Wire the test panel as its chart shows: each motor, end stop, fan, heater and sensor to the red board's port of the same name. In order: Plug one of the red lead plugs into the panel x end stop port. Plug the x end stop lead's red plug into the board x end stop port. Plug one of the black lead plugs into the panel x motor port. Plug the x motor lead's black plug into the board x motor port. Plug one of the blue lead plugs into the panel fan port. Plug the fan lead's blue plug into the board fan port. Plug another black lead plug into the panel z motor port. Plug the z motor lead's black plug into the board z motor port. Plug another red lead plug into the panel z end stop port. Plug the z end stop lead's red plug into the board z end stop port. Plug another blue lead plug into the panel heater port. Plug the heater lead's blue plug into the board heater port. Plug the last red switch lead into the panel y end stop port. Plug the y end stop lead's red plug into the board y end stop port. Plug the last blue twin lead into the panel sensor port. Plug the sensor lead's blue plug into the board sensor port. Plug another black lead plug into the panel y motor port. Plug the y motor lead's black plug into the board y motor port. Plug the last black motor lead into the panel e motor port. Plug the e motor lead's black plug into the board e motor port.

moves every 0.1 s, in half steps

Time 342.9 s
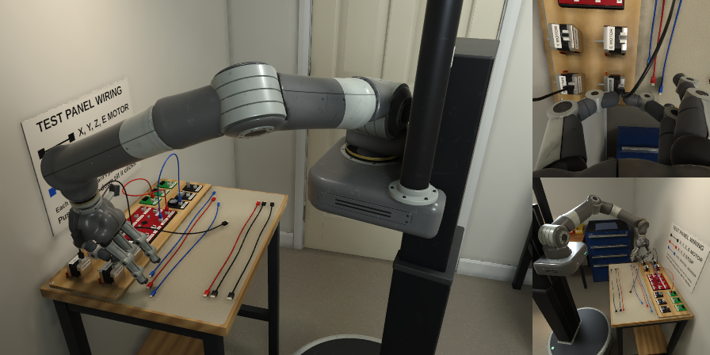C527 R406655450504597522596502473005t500485658i530594677m500513661r470594676e491548409

Rt500507496i500501499m500489494
Rm500488493
Rt500509495m500486492
R500502500498500499500
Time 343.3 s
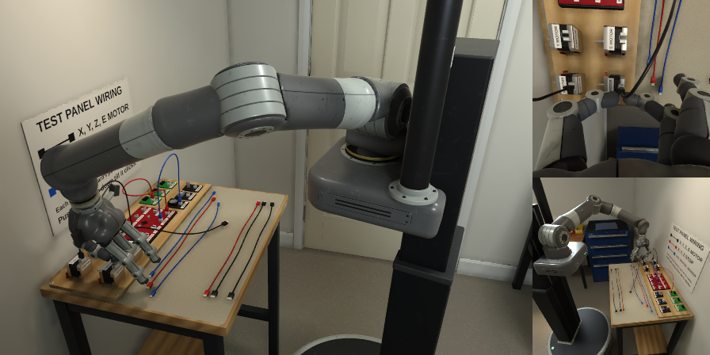C527 R406655450504597522596502472005t500485658i530595676m500513661r470595676e490549409

R500504500
R500506500t500510494m500484490
R500508500t500512493m500481488
R498510499t500514491m500478486
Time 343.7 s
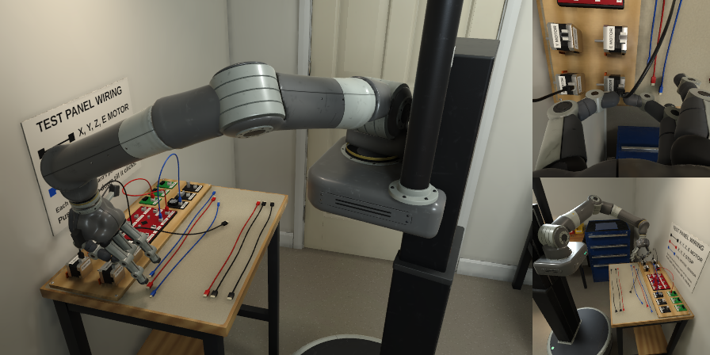C527 R406655450505598522596502472005t500485658i530595676m500513661r470595676e490549409

Rt500515490m500475484
Rt500517489m500473482
Rt500518488m500471480
hold
R500510500
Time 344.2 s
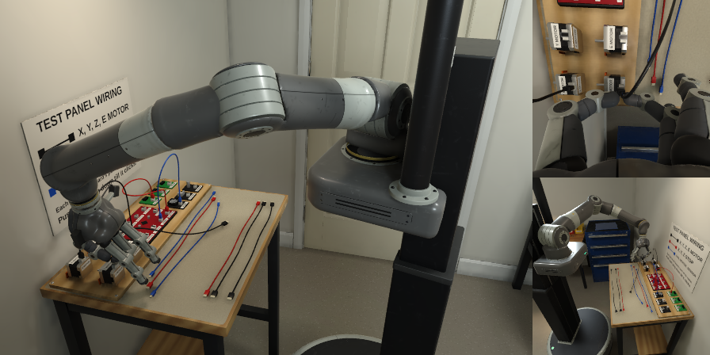C527 R406655450505598522596502472005t500485658i530595676m500513660r470595676e490549409

R500512500
R500516500
R500518500
R500520500
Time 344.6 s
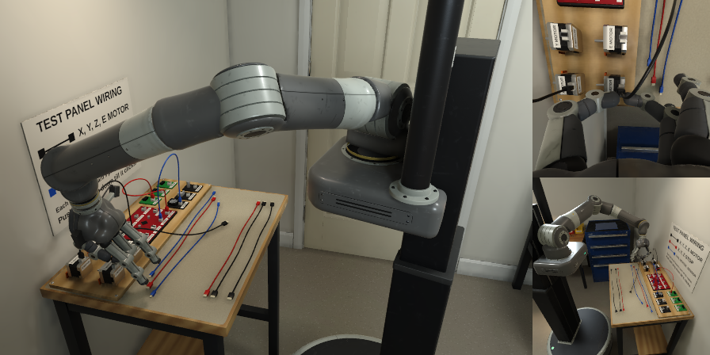C527 R406656450504598522596502472005t500485657i530595676m500513660r470595676e490549409

hold
hold
hold
R500504500
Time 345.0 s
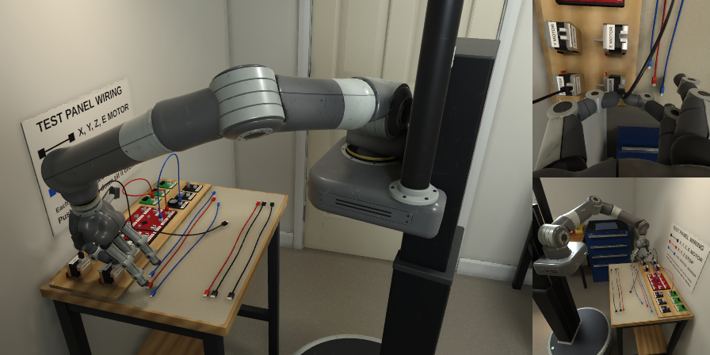C527 R406657450504598522596502472005t500485658i530595676m500513660r470595676e490550409

R500498500
R500496500
Rt500517489i500499501m500473482r500499500
Rt500514491i500496502m500478486r500497501
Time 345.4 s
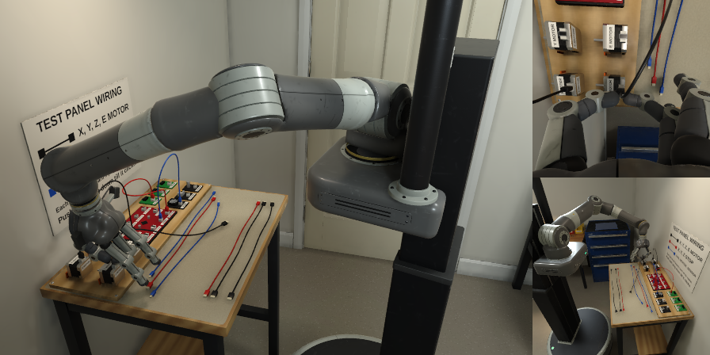C527 R406656450505598522596501472004t500485658i530595676m500512661r470594677e490549409

Rt500512492i500497501m500481488
Rt500508494m500487492
R500500500t500503498i500502499m500495497r500501500
R500502500t500499500i500503499m500501500
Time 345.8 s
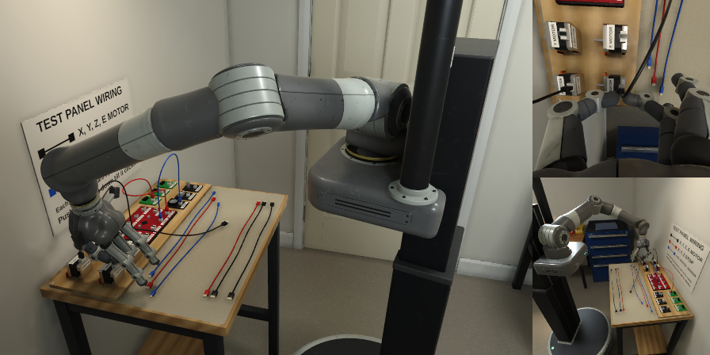C527 R406656450505598521596501472004t500485658i530592677m500512661r470592677e490549409

Rt500498500m500502500
R498500499t500496500m500504500
R499496497
R499488493i500511494r500512494
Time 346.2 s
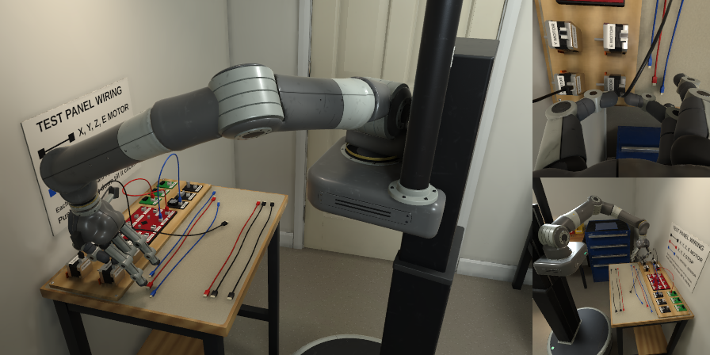C527 R406656449505598522596501472009t500482658i530594676m500515661r470594677e490549409

R499476484t500499500i500517491r500517491
R503462477t500500499i500517490r500519489
R527446473t500501500i500516490r500516489
R553434476i500513490r500514490
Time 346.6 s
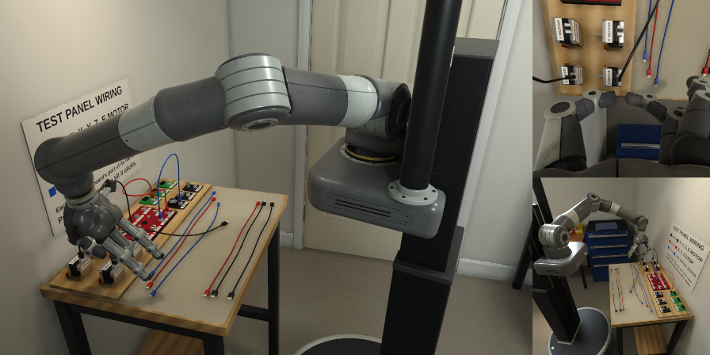C527 R408648445505598521596502472012t500481658i530613666m500516661r470613666e494544407

R574432482503502499500i500511492m500500499r500511491e568448465
R581442496505506496500
R578464527506510492500i500504497
R570484561507514490500
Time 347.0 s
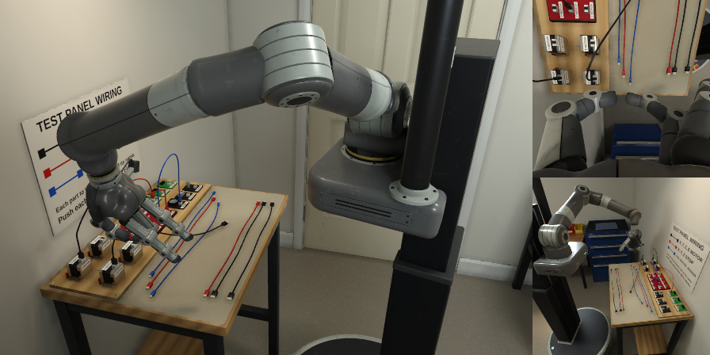C527 R424636444507597524595501469011t500482658i530624657m500516660r470624658e508533401

R558500584508516488500
R551510589508516488500
R549514593508516488500
R548514594508516488500
